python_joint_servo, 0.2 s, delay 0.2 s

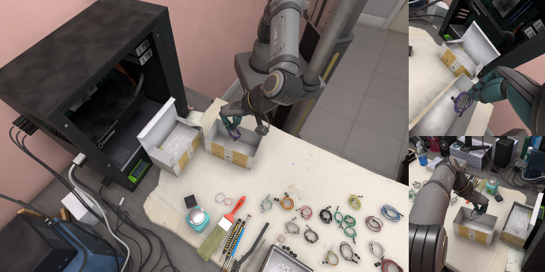R joints -61 27 9 84 -40 83 116, 318 368 152, 0 1 -100, 81 -59 0, 0, tips 12 36 105, 18 41 105, 4 38 106. Torso joints 438. Camera 426 715 680, -4 -53 -85, -98 19 -7
arm.servo_j([-1.071, 0.469, 0.162, 1.464, -0.692, 1.456, 2.026])
arm.gripper.move(0.000)
arm.move_thumb(0.012, 0.036, 0.105)
arm.move_index(0.018, 0.041, 0.105)
arm.move_middle(0.004, 0.038, 0.106)
torso.move(0.438)

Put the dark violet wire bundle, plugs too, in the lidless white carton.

arm.servo_j([-1.055, 0.610, 0.173, 1.590, -0.751, 1.268, 2.214])
arm.move_thumb(0.014, 0.044, 0.102)
arm.move_index(0.017, 0.035, 0.103)
arm.move_middle(0.004, 0.035, 0.104)
